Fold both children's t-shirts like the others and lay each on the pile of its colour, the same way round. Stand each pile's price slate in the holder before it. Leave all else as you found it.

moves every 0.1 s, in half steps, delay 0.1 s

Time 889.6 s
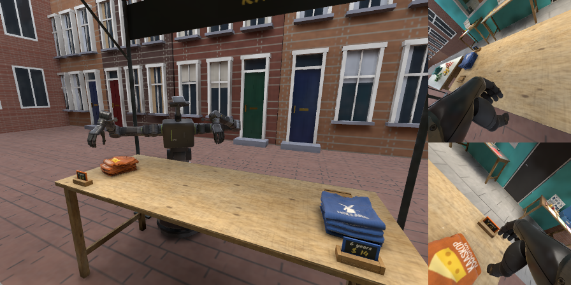C513 R296582590500600499478499402070t515504624i521589625m504589625r487590622l472592608e279576676 L503586621500600500471500596037t515479624i521428625m504427625r487427622l473425610e548565698

R515492553e499522522
R514492546e499518520
R511496534
hold
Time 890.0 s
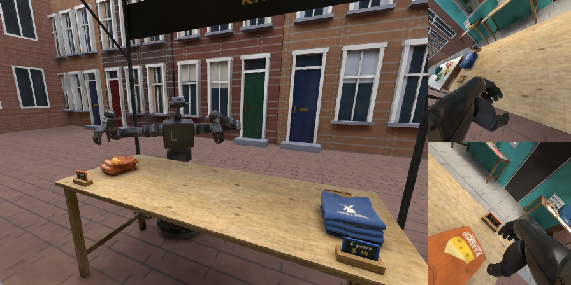C513 R298581599500600499478499402070t515504624i521589625m504589625r487590622l472591608e279580680 L503585621500600500471500596037t515479624i521428625m504427625r487427622l473425610e548565698

hold
hold
hold
hold
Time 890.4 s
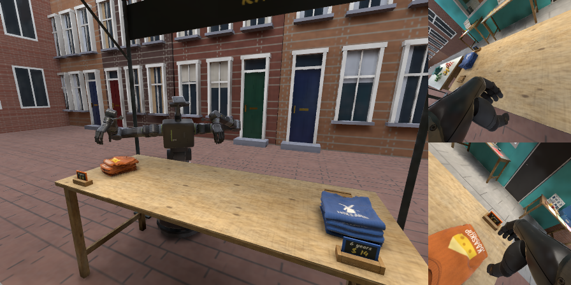C513 R299581599500600500478500402070t515504624i521589625m504589625r487590622l472591608e279580680 L503586621500600500471500596037t515479624i521428625m504427625r487427622l473425610e548565698

hold
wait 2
R522498499500498500500t500499500i500502500m500501500r500501500l500501499 Lt500502500i500497500m500497500r500497500l500497500
R544496500500496500500t500497500i500503500m500503500r500503500l500503499 Lt500503500r500496500
R563496499500492500500i500503500 Lt500506500i500494500m500494500r500494500l500494500
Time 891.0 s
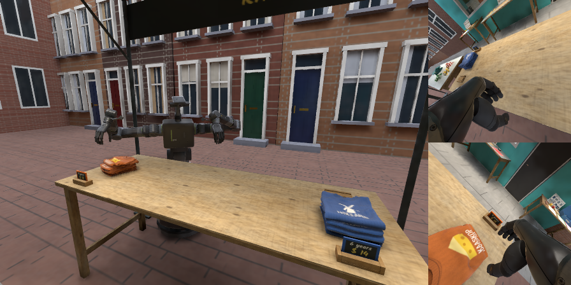C513 R301581599500600500479500402071t515504624i521590625m504590625r487591622l473591609e279579679 L503585621500600500471500596039t515480624i521426625m504426625r487426622l473423610e548565698

R573494498500492500500t500497500i500502500m500503500r500503500 Lt500503500i500497500m500498500r500498500l500498500
R581494497500490500500t500496500i500503500m500504500r500503500l500504498 Lt500507500i500493500m500493500r500494500l500494500
R587494498500490500500i500503500r500503500 Lt500502500i500498500m500498500r500498500l500498500
R593494497500488500500t500496500i500505500m500504500r500504500l500504498 Lt500507500i500493500m500493500r500493500l500493500
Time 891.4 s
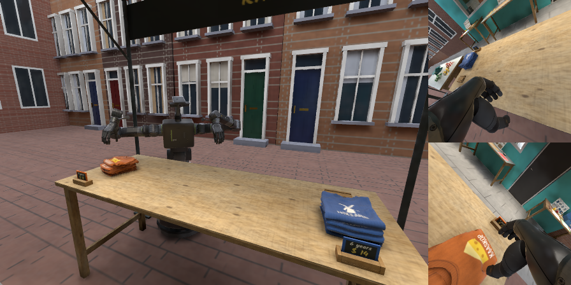C513 R319580599500600500486500401081t514499624i521594626m504595625r487595622l473594607e280575673 L503586621500600500471500596052t515487624i521420625m504419625r487419622l473417610e548565698

R595494497500488500500i500503500 Lt500502500i500499500m500499500r500498500l500498500
R595494497500488498500t501495500i500505500m500505500r500505500l499507497 Lt500507500i500493500m500494500r500493500l500494499
R597494497500490498500t501497500i500502500m500503500r500503500l499505498e521460452 Lt500502500i500499500m500499500r500498500l500499499
R593494497500490500500t500496500i500504500m500505500r500505500l499506497e521458450 Lt500507500i500493500m500493500r500493500l500496499
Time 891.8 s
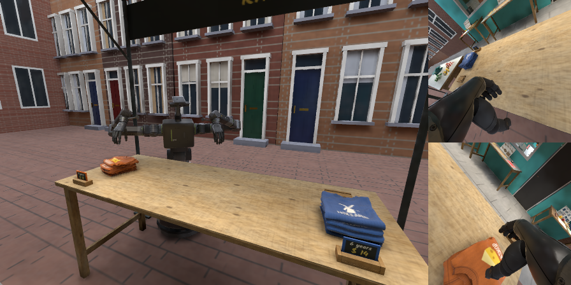C513 R338579598500600500494500400091t515493624i521600626m504600625r487600622l473599605e283568663 L503586621500600500471500596062t515492624i521414625m504415625r487414622l472411609e548565698

R591494497500490500500e523456453 Lt500502500i500499500m500498500r500499500l500499500
R583496497500490500500t500496499i500504499m500505500r500505500l499504498 Lt500506500i500493500m500493500r500494500l500494498
R575494498498490498500 Lt500502500i500498500m500498500r500499500l500498499
R567496499500492498500t500497499i500503499m501503500r500503500 Lt500507500i500493500m500493500r500493500l500494498
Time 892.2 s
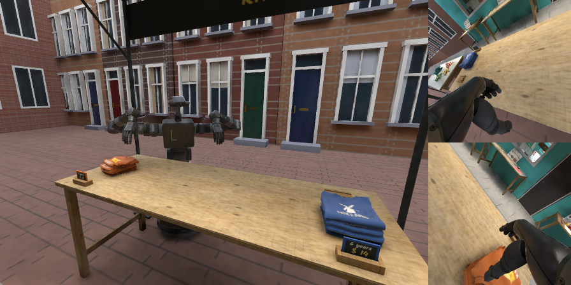C513 R355578597500600500501500400096t515490624i521603625m503605625r487605622l472603603e289559654 L504586621500600500471500596073t515497624i521409625m504409626r487409622l473409609e548565699

R555496500500494500500l500502499 Lt500511500i500490500m500490500r500489500l500493497
R532496500500496500500m500501500 Lt500515499i500489500m500485500r500486500l499487494
Rt500499500 Li500493500r500489500
Li500495499
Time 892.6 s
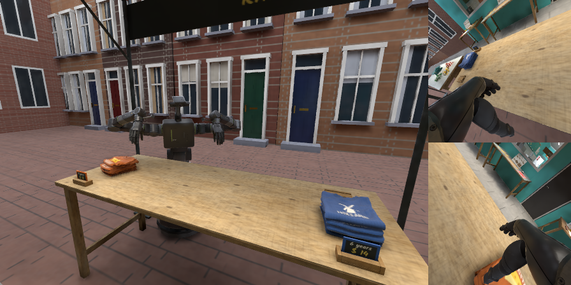C513 R363578597499600500504500400096t515488623i521606624m504606625r487607622l472605602e292556649 L504586621500600500471500596096t515510624i521398625m504397626r487397622l473401605e548565699

Ll500496498
R500498502
hold
hold
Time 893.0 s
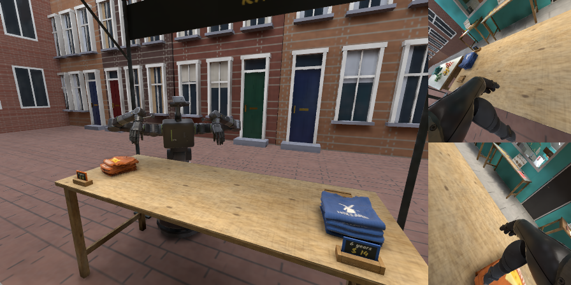C513 R363578597500600500504500400096t515488623i521606624m504606625r487607622l472605602e292556649 L504586621500600500471500596096t515512623i521394624m504394626r487393622l472396602e548565699

L502500502
hold
hold
hold
hold
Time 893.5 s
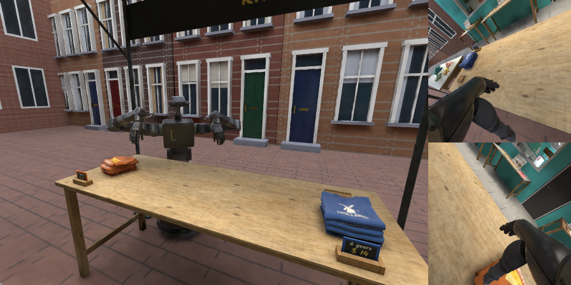C513 R363578597500600500504500400096t515488623i521606624m504606625r487607622l472605602e292556649 L504586621500600500471500596096t515512623i521394624m504394626r487393622l472396602e548565699

hold
hold
hold
hold
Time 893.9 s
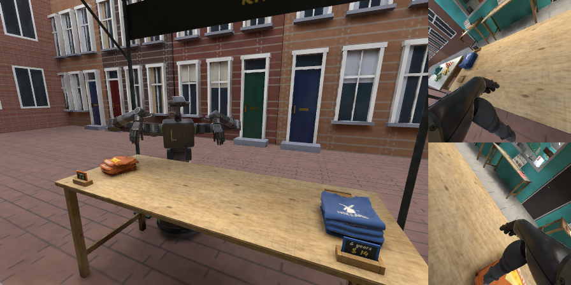C513 R363578597500600500504500400096t515488623i521606624m504606625r487607622l472605602e292556649 L504586621500600500471500596096t515512623i521394624m504394626r487393622l472396602e548565699

hold
